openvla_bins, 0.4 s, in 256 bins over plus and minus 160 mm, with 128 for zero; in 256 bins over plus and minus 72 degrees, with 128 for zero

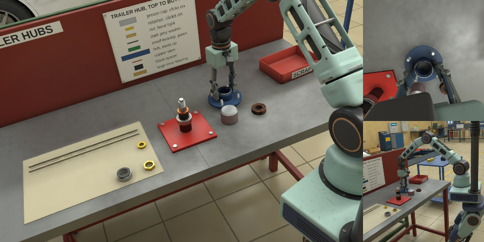R 156 -111 1264, 13 77 62, 87 -39 31, 58. Base. Camera 1619, -13 -77 -62

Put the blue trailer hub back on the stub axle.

105 96 80 129 130 130 90 128 128 128
